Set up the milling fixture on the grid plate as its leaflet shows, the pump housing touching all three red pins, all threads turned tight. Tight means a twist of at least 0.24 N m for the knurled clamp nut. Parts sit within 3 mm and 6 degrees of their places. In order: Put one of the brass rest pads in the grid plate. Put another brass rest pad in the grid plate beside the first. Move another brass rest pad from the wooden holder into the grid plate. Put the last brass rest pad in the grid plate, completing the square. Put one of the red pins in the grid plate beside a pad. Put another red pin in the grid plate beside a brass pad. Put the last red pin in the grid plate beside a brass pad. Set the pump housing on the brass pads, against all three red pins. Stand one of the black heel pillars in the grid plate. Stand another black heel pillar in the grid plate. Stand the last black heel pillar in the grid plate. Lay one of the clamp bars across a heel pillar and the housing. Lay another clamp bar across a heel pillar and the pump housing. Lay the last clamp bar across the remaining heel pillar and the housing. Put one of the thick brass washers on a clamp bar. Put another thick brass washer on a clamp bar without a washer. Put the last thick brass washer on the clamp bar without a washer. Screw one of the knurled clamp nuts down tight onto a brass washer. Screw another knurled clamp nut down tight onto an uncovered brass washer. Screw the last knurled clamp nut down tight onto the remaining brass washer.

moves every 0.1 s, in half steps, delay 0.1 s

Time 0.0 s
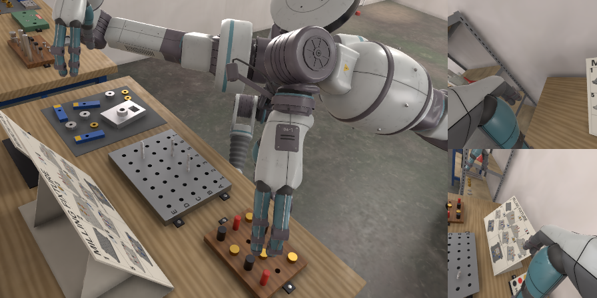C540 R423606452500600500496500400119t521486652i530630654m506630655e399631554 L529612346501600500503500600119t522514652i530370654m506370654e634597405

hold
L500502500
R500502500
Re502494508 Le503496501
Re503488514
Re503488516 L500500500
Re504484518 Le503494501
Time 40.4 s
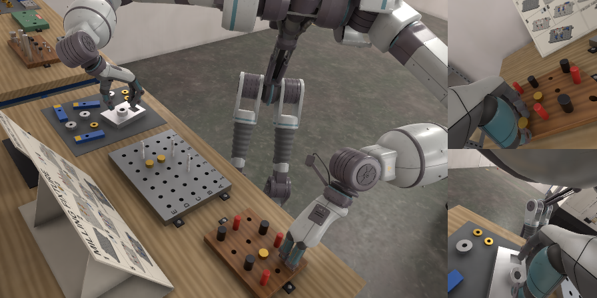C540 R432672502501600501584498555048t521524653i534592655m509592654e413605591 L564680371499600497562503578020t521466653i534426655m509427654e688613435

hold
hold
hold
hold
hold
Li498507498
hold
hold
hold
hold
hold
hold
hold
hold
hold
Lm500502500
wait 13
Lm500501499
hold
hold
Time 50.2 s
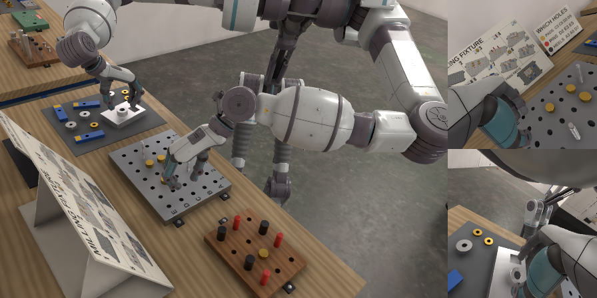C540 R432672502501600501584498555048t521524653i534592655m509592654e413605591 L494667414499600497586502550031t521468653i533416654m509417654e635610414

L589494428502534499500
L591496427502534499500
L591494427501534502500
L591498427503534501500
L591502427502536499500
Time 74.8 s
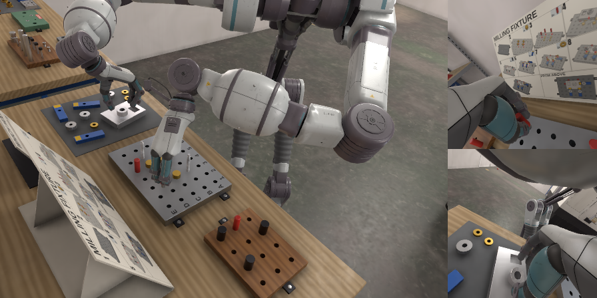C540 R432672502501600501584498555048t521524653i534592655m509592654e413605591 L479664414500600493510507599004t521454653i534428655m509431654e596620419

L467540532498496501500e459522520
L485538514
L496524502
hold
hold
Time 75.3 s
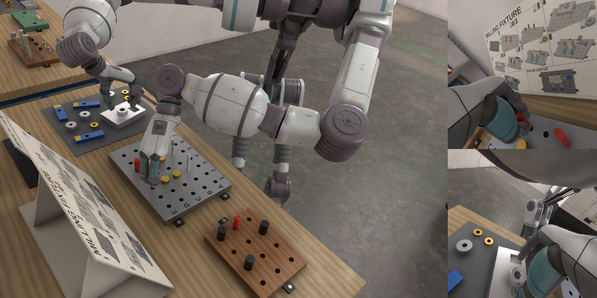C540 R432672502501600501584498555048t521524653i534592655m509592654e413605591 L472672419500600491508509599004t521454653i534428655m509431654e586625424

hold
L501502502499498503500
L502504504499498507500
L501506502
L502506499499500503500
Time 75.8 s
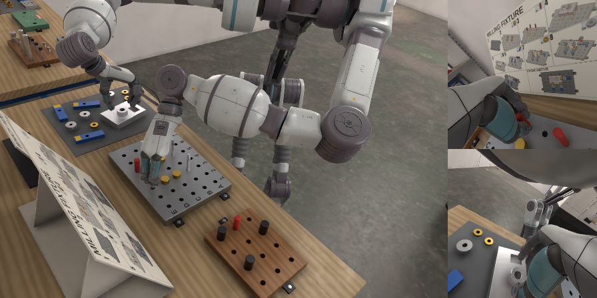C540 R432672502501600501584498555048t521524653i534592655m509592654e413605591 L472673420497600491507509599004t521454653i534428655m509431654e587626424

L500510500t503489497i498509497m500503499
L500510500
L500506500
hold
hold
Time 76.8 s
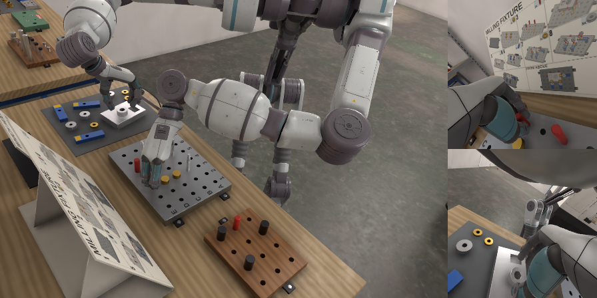C540 R432672502501600501584498555048t521524653i534592655m509592654e413605591 L473676420497600491507510599004t521454653i534428655m509431654e588628425

L500504500t501497499i499502499m500501499
Lt500501500i500499500m500499500
hold
Lt500501500i500499500m500499500
Lt500501500m500498500
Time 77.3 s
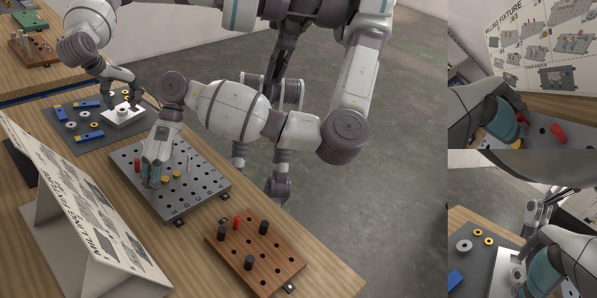C540 R432672502501600501584498555048t521524653i534592655m509592654e413605591 L472677420497599491507510599007t521455654i534426655m509430654e588628425

Lt500503500i500497500m500496500
Lt500507499i500494499m500492500
Lt501507500i499493499m500491500
Li499497499m500494500
L500496500m500499500
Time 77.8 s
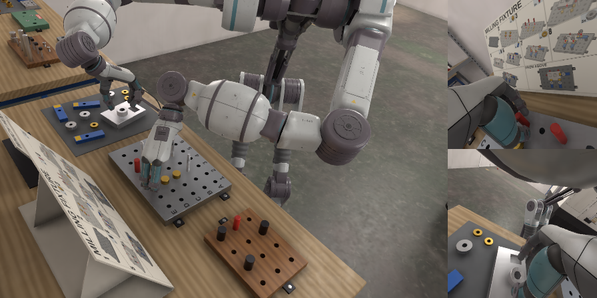C540 R432672502501600501584498555048t521524653i534592655m509592654e413605591 L472677420497600491507510599021t521462653i534420654m509421654e588628425

L500476500i500502500e497482493
L500450500i500501501m500500501
L505422497
L516408492501498497500e503436474
L540410481501496497500e524410462
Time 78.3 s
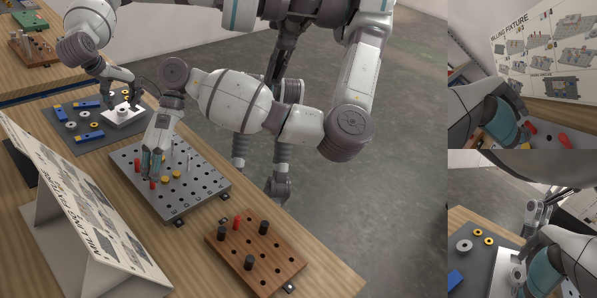C540 R432672502501600501584498555048t521524653i534592655m509592654e413605591 L473664420497599491507510599023t521463654i533421655m509420655e588624423

L562426468502494499500e552398457
L584452457504494498500e576420463
L594470452504494498500e589428468
L601490451505492497500e595450476
L598500450504492498500e598476486
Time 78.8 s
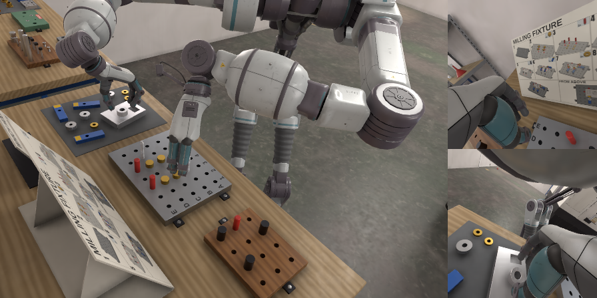C540 R432672502501600501584498555048t521524653i534592655m509592654e413605591 L493650410498600492501509600023t521463654i533421655m509420655e603602413

L598512450503492496500e598498495
L598518450503492496500e596504500
L594530452504492498500e594510506
L588546457504494498500e587516509
L574564464504494498500e571526512
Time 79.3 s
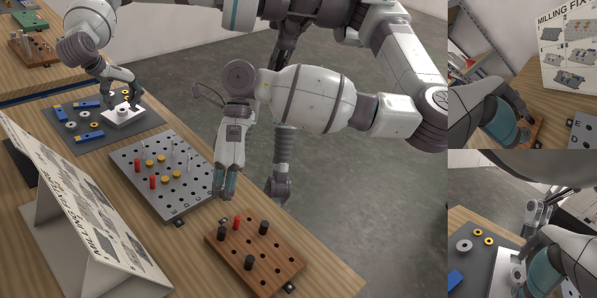C540 R432672502501600501584498555048t521524653i534592655m509592654e413606591 L519655397500600494494505600023t521463654i533421655m509420655e629600411

L557578470504494498500e552536515
L533578482502494499500e527538514
L514572493e507536510
L502556499e499528507
L500540500e495520504
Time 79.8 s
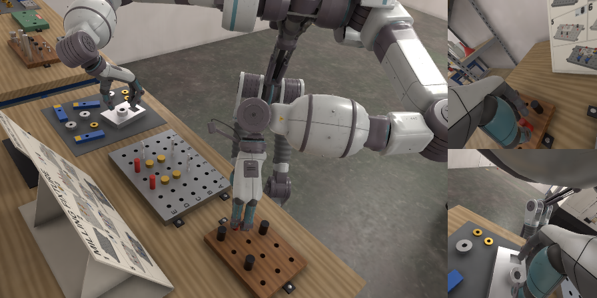C540 R432672502501600501584498555048t521524653i534592655m509592654e413605591 L530674392501600497490503599023t521463654i533421655m509420655e641609415

L500518500
hold
hold
Lt500497500i500504500m500503500
Lt500494500i500507500m500506500
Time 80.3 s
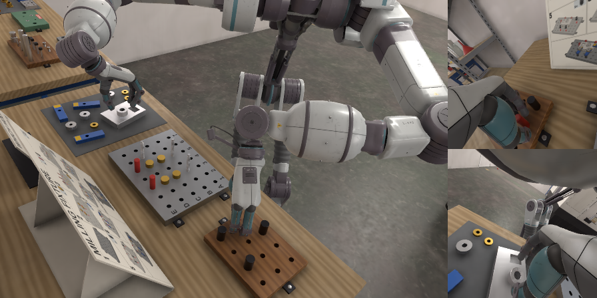C540 R432672502501600501584498555048t521524653i534592655m509592654e413606591 L530678392501600496490504599023t521463654i533421655m509420655e641611415

Li500507500
Lt500495499i500507499m500506499
Lt500495499i500507499m500506499
Lt500495500m500506500
Lt500500499i500501500m500500499
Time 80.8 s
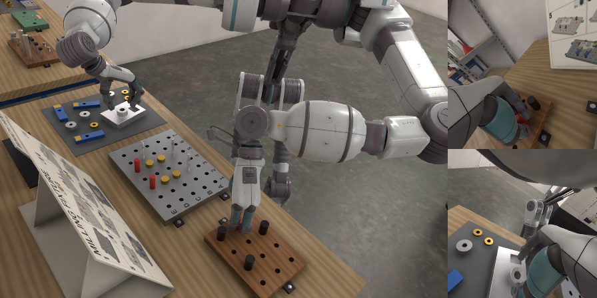C540 R432672502501600501584498555048t521524653i534592655m509592654e413606591 L530678391501600496490504599007t522457653i534430655m509429655e641611415

Lt500495499i499502499m500501499
Lt501491497i499504498m500503498
Lt501489497i499506498m500505498
L500500500i499506498
Lt501489497i499507498m499506498
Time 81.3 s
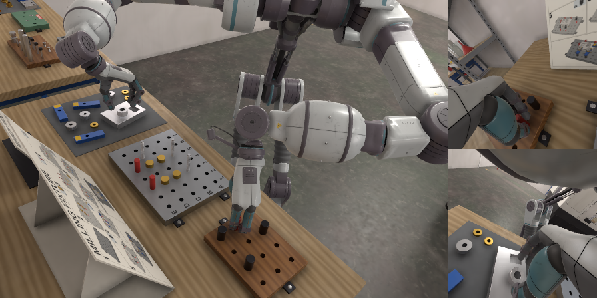C540 R432672502501600501584498555048t521524653i534592655m509592654e413606591 L530678392501600496490504599005t522456653i534431655m509429654e641611415

hold
hold
hold
L500480500
L495460503500506500500
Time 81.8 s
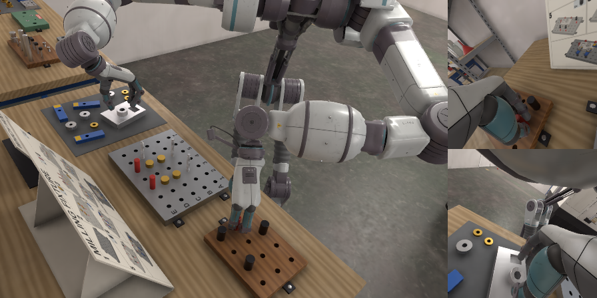C540 R432672502501600501584498555048t521524653i534592655m509592654e413606591 L529678392501600496490504599004t522455653i534432655m509429654e641611415

L472446516499518498500
L448448534499528498500e472462487
L425460547500536500500e458468487
L414474553500542500500e453480490
L412488556500546500500e450490493
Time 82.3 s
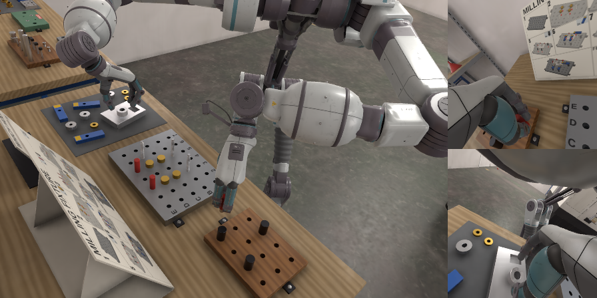C540 R432672502501600501584498555048t521524653i534592655m509592654e413605591 L517666399501600496513504599004t522455653i534432655m509429655e636604413

L410492557500546500500e448490494
L410498557500546500500e445492496
L413504554500546500500e450498498
L423512546501544502500e461504501
L439524539501540502500e472510502
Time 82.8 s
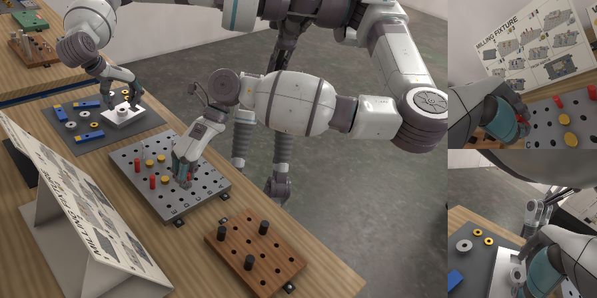C540 R432672502501600501584498555048t521524653i534592655m509592654e413605591 L493665414501600495553504585004t522455653i534432655m509429655e621601411

L464534522499532503500e490514503
L485536510499522503500e505516502
L496520502502512504500
hold
hold
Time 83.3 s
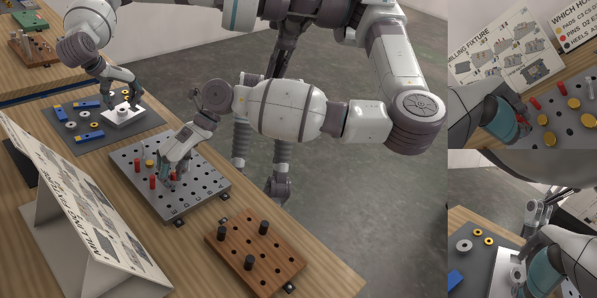C540 R432672502501600501584498555048t521524653i534592655m509592654e413605591 L486672418499600495570504571004t522455653i534432655m509429655e617604412

L500502500
hold
hold
L502500499
hold
hold
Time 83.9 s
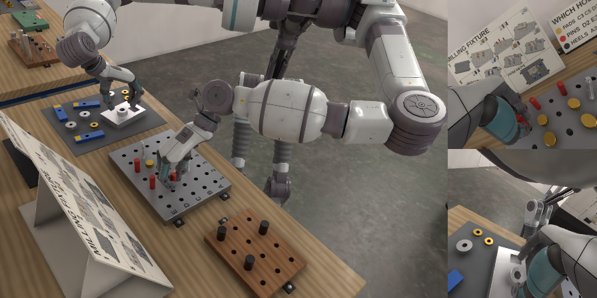C540 R432672502501600501584498555048t521524653i534592655m509592654e413605591 L486672418499600496570504571004t522455653i534432655m509429655e618604412

L500500500
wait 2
L499502498
L499504498497498499500
L500506500
L500506500500500500500
L500508500
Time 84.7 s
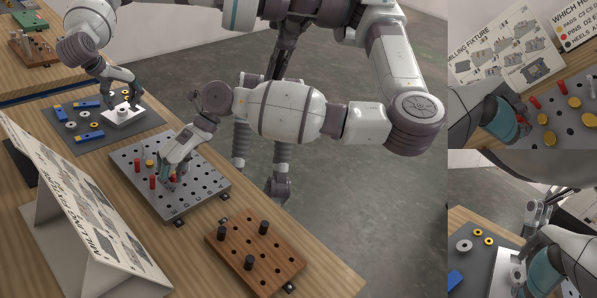C540 R432672502501600501584498555048t521524653i534592655m509592654e413605591 L487673418499600495569505572004t522455653i534432655m509429655e617605412

L500510500
hold
hold
hold
hold
hold
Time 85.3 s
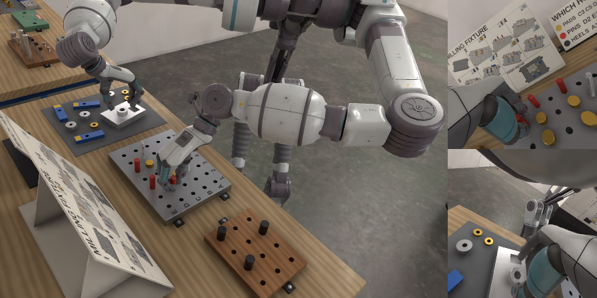C540 R432672502501600501584498555048t521524653i534592655m509592654e413605591 L486675418499600495569504572004t522455653i534432655m509429655e617606412

L500498500
hold
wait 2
R499512498499490498500 L500504500t503481493i497509496m500510495
R499524498499482498500 L500510500t504469487i496515494m499516492
R496526497500486500500 L500512500t505466484i496517492m499517490
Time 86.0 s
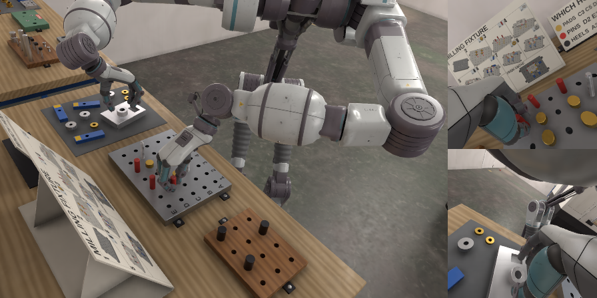C540 R432674502502600501581498559048t521524653i534592655m509592654e413605591 L486675418499600495569504572003t522454653i534433654m509429654e617606412

R499522498 L500508500t503474490i497513495m499513494
R500516500 L500504500t501492497i499504498m500505498
R501510502 Lt500501500i500499500m499500500
Lt500501500i500499500m500499500
Lt500501500i500499500m500499500
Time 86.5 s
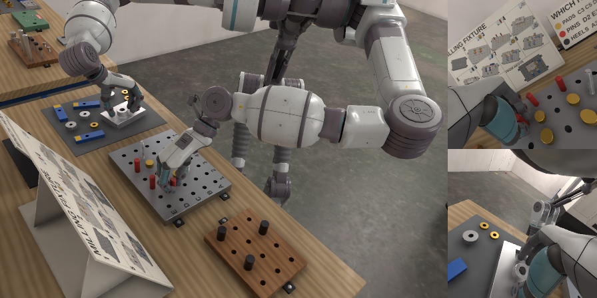C540 R431678502502600501578498562048t521523653i534592655m509592654e412605588 L486677418499600495569505572005t522456653i534432654m509429655e617607413

Lt500501500i499499500m500499500
Rt500504500i500496500m500497500 Lt500503500i499497500m500497500
R498502501t500506500i500495500m500495500 Lt500507500i500491500m500493500
Ri500495500m500495500 Lt500507500i500489499m500492499
Rt500505500i500495500m500495500 Lt500504500i500493500m500496500
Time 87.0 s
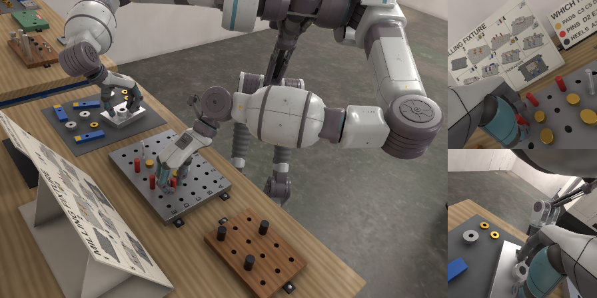C540 R431678502501600501578498562042t521526654i534588655m509589654e412605588 L486677418499600495569504572016t522461653i534425654m509423655e617607413

Rt500505500i500495500m500495500 Li500498500
Rt500505500i500494500m500495500 Lt500499500
Rt500506500i500494500m500495500 Lm500501500
Rt500506500i500499500m500499500
Rt500506500m500501500
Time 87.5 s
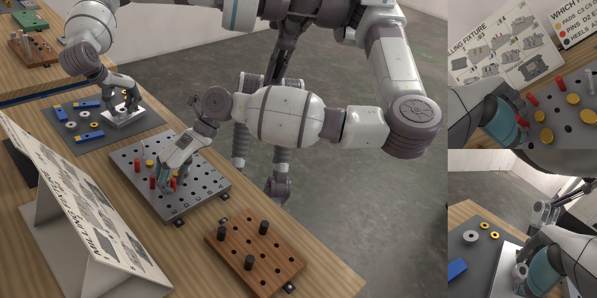C540 R431678502501600501578499562030t521532654i534582655m509582655e412605589 L486677418499600495569505572022t522463653i534421654m509421655e617607413

Rt500502499i500498499m500499499
Rt501515496i499490498m500492498
Rt503528491i498483496m499485495
Rt504537486i497479493m499481492
R500502500
Rt504537486
Rm499483493
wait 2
L500486500
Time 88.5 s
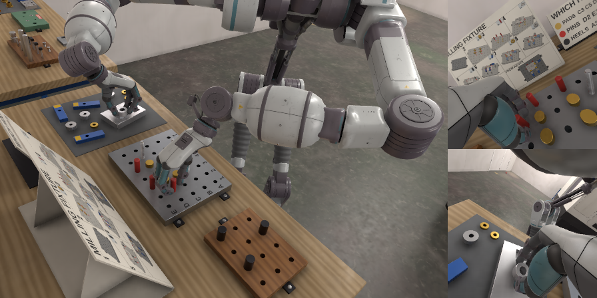C540 R431678502501600501579498562024t521535653i534580655m508580654e412605588 L486677418499600495569504572021t522463653i534421654m509421655e617607413

L500462500e499472494
L506436495t500504500i500496500m500496500e506454490
L516418483e520446490
L537426462500498500500e543452492
L558452441502496499500e567464496
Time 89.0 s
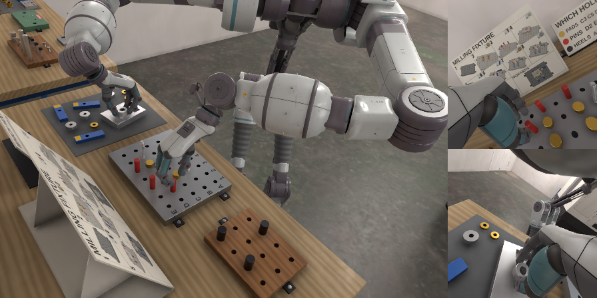C540 R431678502502600501579498562024t521535653i534580655m508580654e412605588 L488665416499600495569505572027t522465653i534418654m509418654e619599411

L574482424e583480502
L578496418503496501500e586488507
L578508418e583494511
L577516420502496499500e578498513
L573524427502496499500e567506514
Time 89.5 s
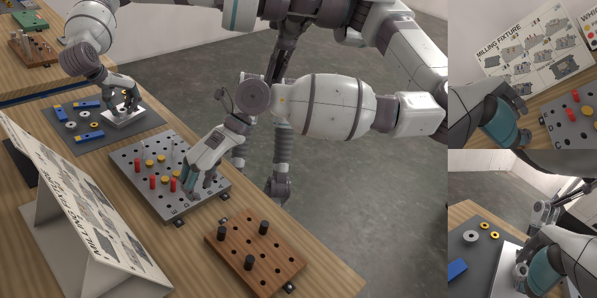C540 R431678502501600501579498562024t521535653i534580655m508580654e412605589 L506659397498600496567504574029t522467653i534417654m509417655e640594412

L562534436500496500500e554512514
L544542454500496500500
L522542476
L509536491
hold
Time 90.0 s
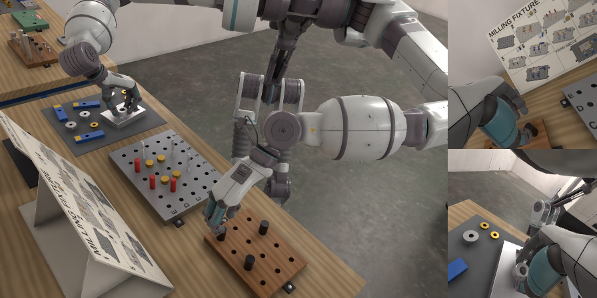C540 R431678502501600501579498562024t521535653i534580655m508580654e412605589 L520668383499600497565503576029t522467653i534417654m509417655e652597415

hold
L498500501
hold
hold
R502482499500504500500
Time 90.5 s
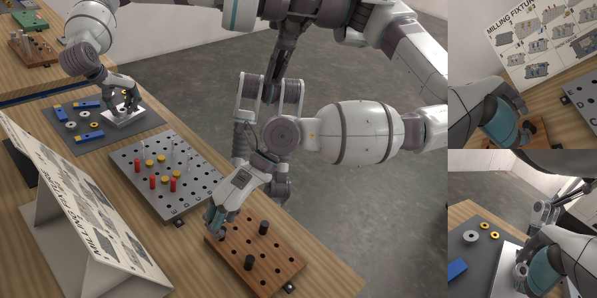C540 R431678502501600501579498562024t521535653i534580655m508580654e412605588 L521670383499600497565503576029t522467653i534417654m509417655e652599415

R503462496500510500500e504498509
R513440480500524500500e503500505
R526424461500540500500e500504500
R540430441500550500500e496512487
R547444424499556498500e490508476
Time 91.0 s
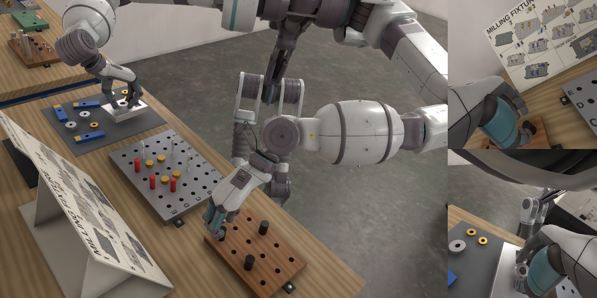C540 R434667498501600501588499547024t521535653i534580655m508580654e412606589 L520670383499600497565503576029t522467653i534417654m509417655e652599415

R551458417499562498500e490508476
R552464415499564498500e491510478
R556468415499566498500e491506482
R556470413496570497500e494504483
R556474415496570497500e493500486
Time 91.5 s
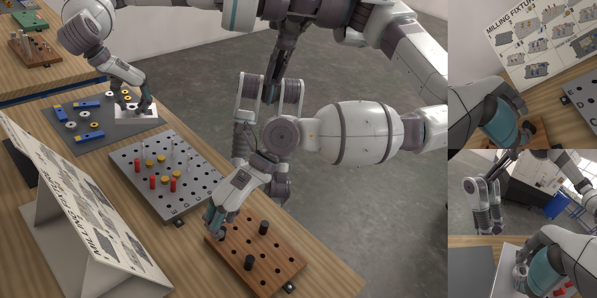C540 R447657476501600501600500492024t521535653i534580655m508580654e409607583 L520670383499600497565503576029t522467653i534417654m509417655e652599415

R556474413496570497500
R557472412496568500500
R557474412496564500500i497480493
R557478412495560498500 L502500499
R556488417495556498500
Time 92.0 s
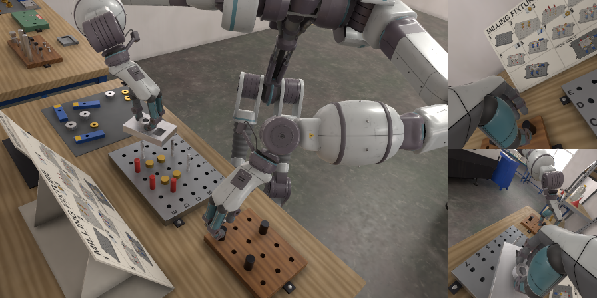C540 R461651453500600501576500435024t521535653i534580655m508580654e405604573 L520670383499600497565503576029t522467653i534417654m509417655e652599415

R546508433495550498500
R535528452496542500500e482468449
R519536475496524500500e491480469
R507532492
R500518500497502499500
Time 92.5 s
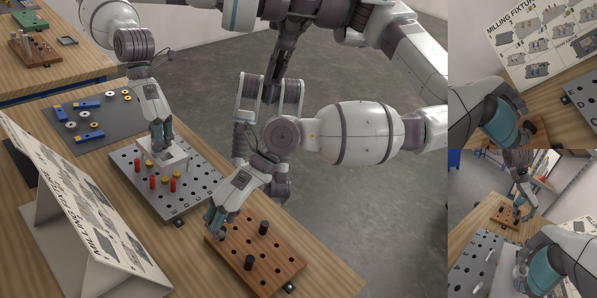C540 R472656437500600500544500410024t521535653i535580655m508580654e399596557 L521670383499600497565503576029t522467653i534417654m509417655e652599415

hold
hold
hold
hold
R499502498500498491500
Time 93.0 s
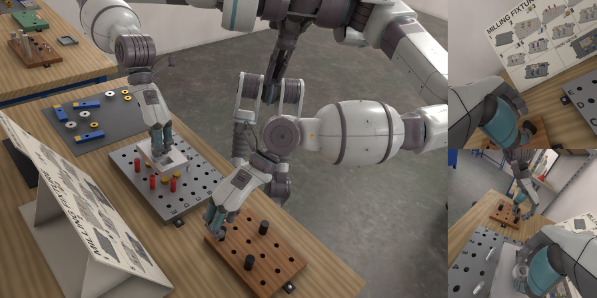C540 R472659437500600499543499410024t521535653i535580655m508580654e399596557 L521670383499600497565503576029t522467653i534417654m509417655e652599415

R499508498502498486500
R499518498504500489500
R499528498
R502530499
R501526502
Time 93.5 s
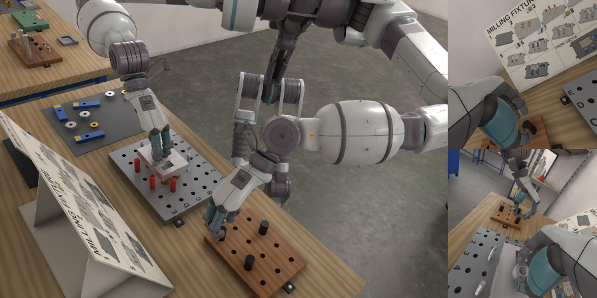C540 R472663437507600501544497410024t521535653i535580655m508580654e399596557 L520670383499600497565503576029t522467653i534417654m509417655e652599415

R501516502
R500510500
R500506500i496479493m501483493
R500504500
R501500502499500498500
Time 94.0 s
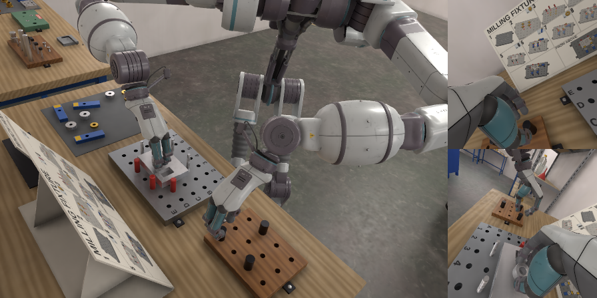C540 R472669437507600500544498410024t521535653i535580655m508580654e398596556 L521670383499600497565503576029t522467653i534417654m509417655e652599415

R501498502
hold
hold
R496498497500502500500t504531489i496482494m499486495
R493498495500504500500t503527492i497484495m499488496
R493498495500504500500t503524492i497485495m499490496
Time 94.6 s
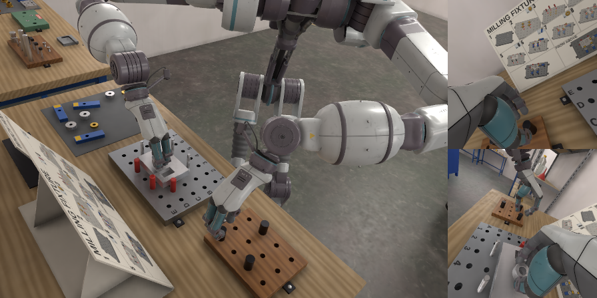C540 R472669436507600500543497410024t521535653i534580655m510581654e399596556 L521670383499600497565503576029t522467653i534417654m509417655e652599415

R497498493t503522494i498486496
R501498493t503521494i497487496m500491497
R504498494t503520495
R504498494i498489496m500492497
R503498492t503519495
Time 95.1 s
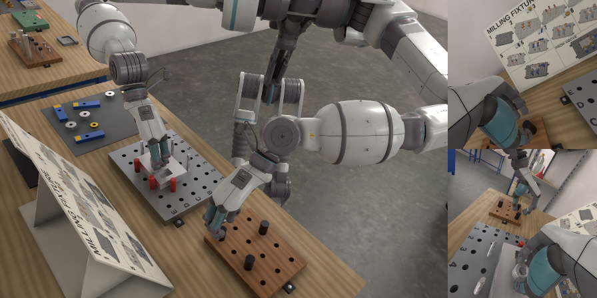C540 R471669435507600500542497409025t521534653i534580655m509580654e398595555 L521670383499600497565503576029t522467653i534417654m509417655e652599415

R504498494m500493498
Rt502519495i498490497
Rm500494498
hold
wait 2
R498498496499498498500
